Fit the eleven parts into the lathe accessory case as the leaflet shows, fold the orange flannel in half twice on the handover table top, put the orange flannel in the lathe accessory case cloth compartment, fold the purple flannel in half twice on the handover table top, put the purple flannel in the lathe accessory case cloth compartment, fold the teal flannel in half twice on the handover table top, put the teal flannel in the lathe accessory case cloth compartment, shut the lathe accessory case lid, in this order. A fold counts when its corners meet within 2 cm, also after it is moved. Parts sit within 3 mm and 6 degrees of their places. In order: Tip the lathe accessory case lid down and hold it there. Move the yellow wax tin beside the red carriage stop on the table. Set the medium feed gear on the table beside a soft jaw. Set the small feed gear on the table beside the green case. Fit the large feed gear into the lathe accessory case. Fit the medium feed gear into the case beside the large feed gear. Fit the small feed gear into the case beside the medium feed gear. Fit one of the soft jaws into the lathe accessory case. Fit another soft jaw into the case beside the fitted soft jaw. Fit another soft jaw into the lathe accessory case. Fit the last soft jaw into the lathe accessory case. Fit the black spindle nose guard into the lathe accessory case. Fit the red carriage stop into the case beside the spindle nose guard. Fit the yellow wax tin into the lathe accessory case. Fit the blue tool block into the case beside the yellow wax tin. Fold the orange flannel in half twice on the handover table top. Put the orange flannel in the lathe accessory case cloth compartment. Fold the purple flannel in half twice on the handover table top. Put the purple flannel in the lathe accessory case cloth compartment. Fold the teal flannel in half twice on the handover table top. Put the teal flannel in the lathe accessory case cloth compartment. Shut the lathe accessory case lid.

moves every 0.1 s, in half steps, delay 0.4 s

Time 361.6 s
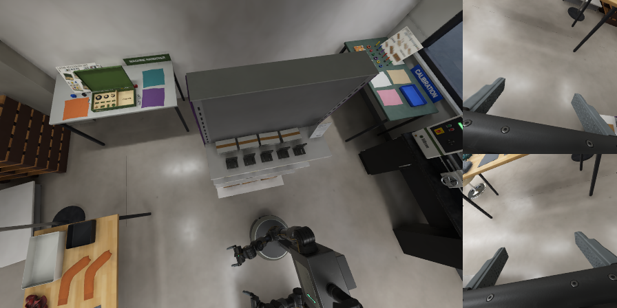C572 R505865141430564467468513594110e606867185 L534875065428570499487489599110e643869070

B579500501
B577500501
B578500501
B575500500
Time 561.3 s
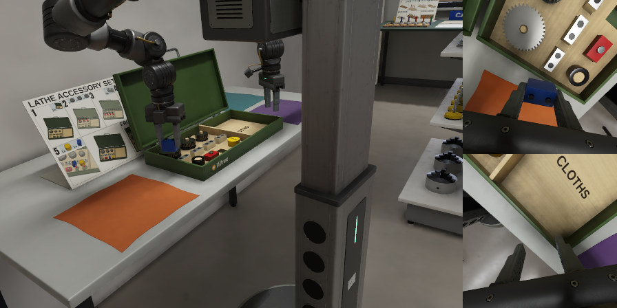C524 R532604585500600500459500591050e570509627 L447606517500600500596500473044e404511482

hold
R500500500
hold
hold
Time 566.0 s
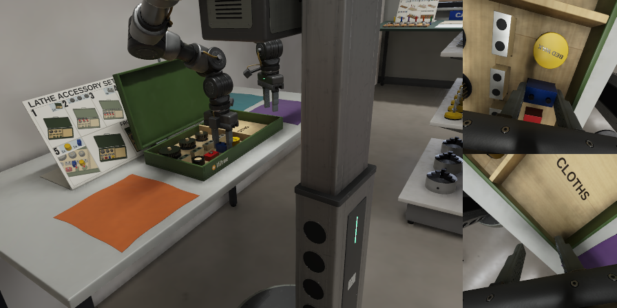C524 R532604585500600500459500591050e570509627 L486623544500600500581500441044e443524513

L500504500
hold
hold
hold
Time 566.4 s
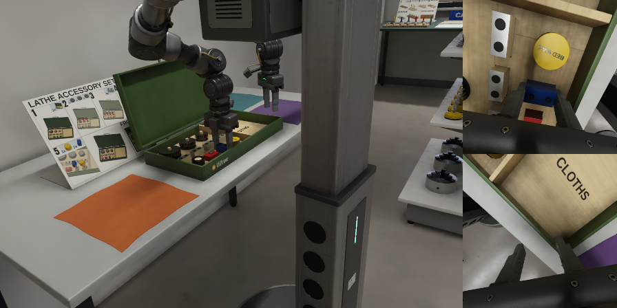C524 R532604585500600500459500591050e570509627 L486625544500600500581500441044e444525513

L500500500
L500498500
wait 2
L500500498500500500510
hold
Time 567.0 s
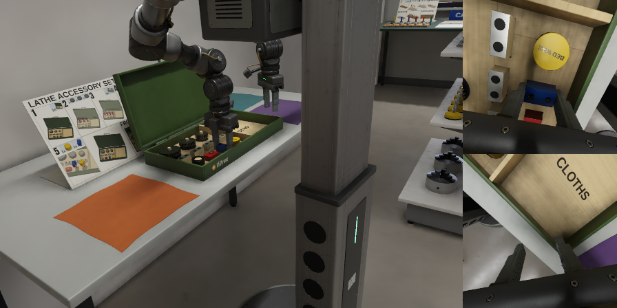C524 R532604585500600500459500591050e570509627 L486625544500600500581500441044e444525513

hold
hold
hold
hold
L500482500
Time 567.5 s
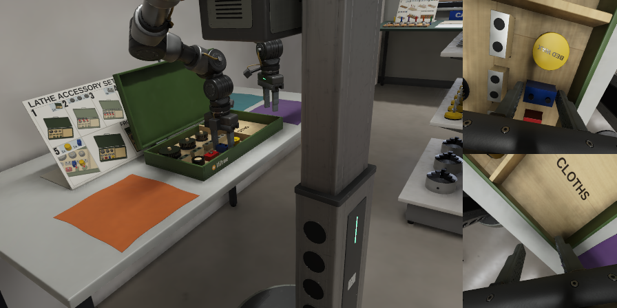C524 R532604585500600500459500591050e570509627 L486625544500600500581500441054e444525513

L500464500
L500454500
R494500498 L500456498
R470498492500494500500 L496458498
R444496484500486500500 L490460496
R426494478500482500500 L466468486
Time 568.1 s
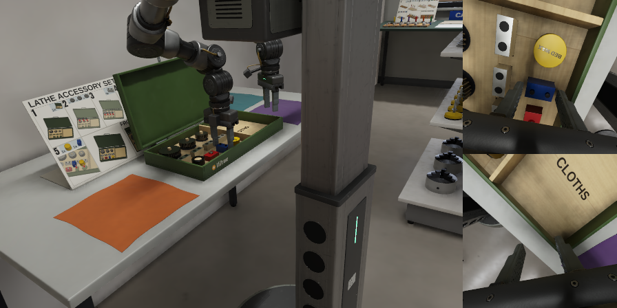C524 R532604585500600500459500591050e570509627 L486620544499600500581500441054e443523513

R422496478500482500500 L442476476500502500500
R422496478500484500500 L426482468500504500500e432476468
R426496478500484500500e416498484 L422484466500506500500e430474462
R428494478502482500500e408484484 L422486464e430474456
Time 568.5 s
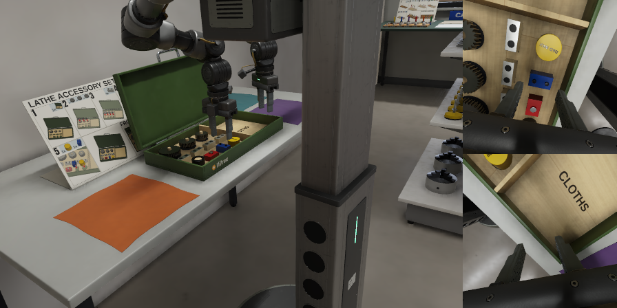C524 R525604583500600500453500588050e563510626 L485611543499600500581500441054e439518514

R428496480502482500500e410480480 L422484464500504500497
R426496480500484500500e422486476 L420484466500504498500
R424496478500484500500e430492474 L418486464500504498500
R426496478500482500500 L420486466500504500500
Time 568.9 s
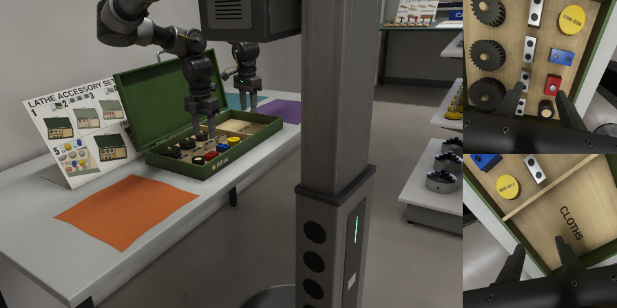C524 R509603579500600500443500582050e546511624 L470608537499600500579501439054e427514508

R426496478500482500500 L422486466500506500500
R428494480500484502500 L422484466
R432496480500484502500 L426484468500504500500
R456498486 L452490478
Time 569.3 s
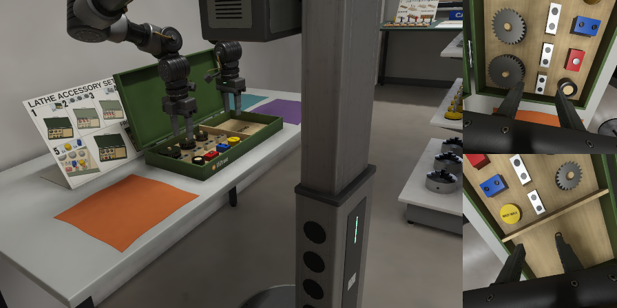C524 R496602575500600500435500576050e529508619 L456605531500600500578500437051e413509497

R482498494500496500500
L500500500
hold
hold
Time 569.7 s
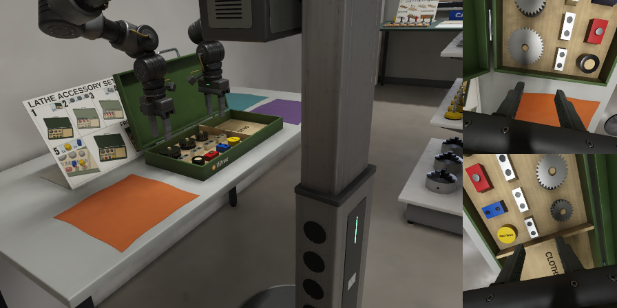C524 R479602570500600500425500566050e517508612 L438602523500600501575500434051e403504485

hold
B500500498
B499500493
B499500485
